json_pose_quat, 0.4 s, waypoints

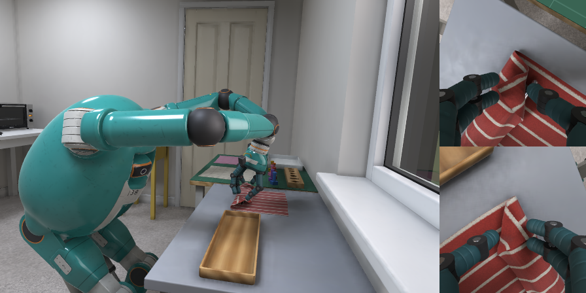R 497 18 52, -27 -1 -96, -85 47 24, 30, tips 0 -24 145, 12 23 146, -12 23 147. L 496 202 52, -28 0 -96, 85 47 -25, 30, tips 0 24 146, 12 -23 147, -12 -23 146. Base. Camera 581 -887 335, -18 97 -14, 98 19 5
{"right": {"position": [0.497, 0.018, 0.052], "rotation": [0.120, 0.511, -0.848, -0.068], "gripper": 0.030, "thumb": [0.000, -0.024, 0.145], "index": [0.012, 0.023, 0.146], "middle": [-0.012, 0.023, 0.147]}, "left": {"position": [0.496, 0.202, 0.052], "rotation": [0.122, -0.509, -0.849, 0.072], "gripper": 0.030, "thumb": [0.000, 0.024, 0.146], "index": [0.012, -0.023, 0.147], "middle": [-0.012, -0.023, 0.146]}, "base": [0.000, 0.000, 0.000]}

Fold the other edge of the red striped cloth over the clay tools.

{"right": {"position": [0.504, 0.014, 0.067], "rotation": [0.116, 0.506, -0.852, -0.066], "index": [0.012, 0.024, 0.146]}, "left": {"position": [0.503, 0.207, 0.067], "rotation": [0.117, -0.506, -0.852, 0.071], "thumb": [0.000, 0.024, 0.145], "index": [0.012, -0.023, 0.146], "middle": [-0.012, -0.023, 0.147]}}
